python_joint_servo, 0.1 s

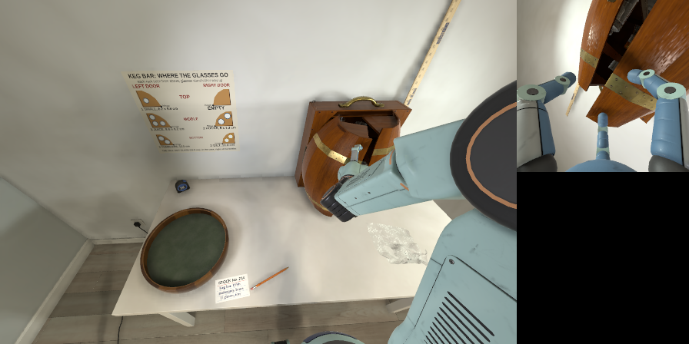R joints 2 10 138 44 -61 -108, 498 -175 396, 75 -64 -15, 65 76 0, 88, tips 0 -52 147, 47 21 146, -45 26 147. Torso joints 306. Base. Head -3 43. Camera 52 206 784, 73 -4 -68, -5 -100 0
arm.servo_j([0.042, 0.172, 2.409, 0.772, -1.069, -1.884])
arm.gripper.move(0.088)
arm.move_thumb(0.000, -0.052, 0.147)
arm.move_index(0.047, 0.021, 0.146)
arm.move_middle(-0.045, 0.026, 0.147)
torso.move(0.306)
base.move(0.000, 0.000, 0.000)
head.move(-0.050, 0.749)

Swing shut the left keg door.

arm.servo_j([0.129, 0.199, 2.383, 0.636, -1.042, -1.829])
arm.gripper.move(0.089)
arm.move_index(0.048, 0.025, 0.146)
